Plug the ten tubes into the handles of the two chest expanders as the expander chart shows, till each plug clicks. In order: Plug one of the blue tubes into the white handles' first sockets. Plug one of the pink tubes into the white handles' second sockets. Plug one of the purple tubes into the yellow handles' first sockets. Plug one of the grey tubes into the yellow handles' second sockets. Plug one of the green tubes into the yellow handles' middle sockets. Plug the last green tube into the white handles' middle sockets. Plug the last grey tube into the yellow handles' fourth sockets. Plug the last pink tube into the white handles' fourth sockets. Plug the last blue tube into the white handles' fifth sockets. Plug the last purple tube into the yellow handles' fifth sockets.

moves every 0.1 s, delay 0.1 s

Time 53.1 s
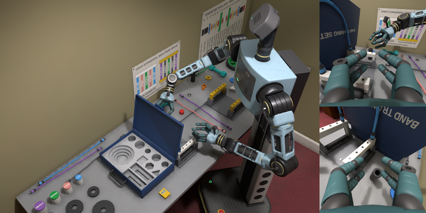C543 R505825585475558422403481517038t519473631i519527631m481528631r481472631e588770654 L551819549419506558558494581024t519520632i519480631m481480631r481520631e638781465

B454463506
B456465506
B460469505
B468475504
B479483503
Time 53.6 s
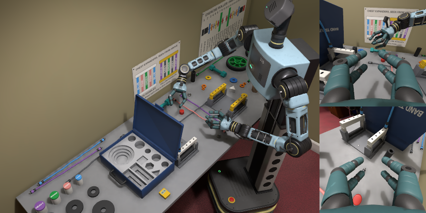C543 R525825607477558422403481515038t519473631i519527631m481528631r481472631e605770676 L571819573418506556556495583024t519520632i519480631m481480631r481520631e660781488

B490493502
hold
hold
hold
hold
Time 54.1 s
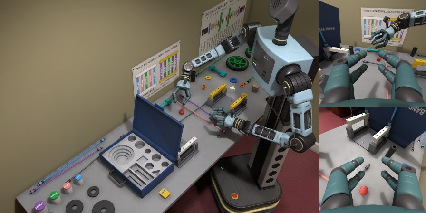C543 R529825611478558422403481514038t519473631i519527631m481528631r481472631e609770681 L576819576417506556556494583024t519520632i519480631m481480631r481520631e665781493

hold
hold
hold
hold
R501500500501499500500 L501501499499501499500
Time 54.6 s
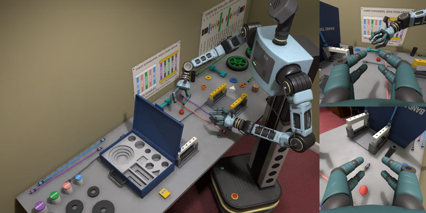C543 R530825611478558422403481514038t519473631i519527631m481528631r481472631e610770681 L576819577417506556556494583024t519520632i519480631m481480631r481520631e665781494

R501501503503498500500 L502501501498503497500
R501502506505497501500 L502503502497505494500
R501504509507496501500 L502505502495507491500
R501505512510494502500 L502507502493510488500
R501506514512493502500 L503508503492512486500
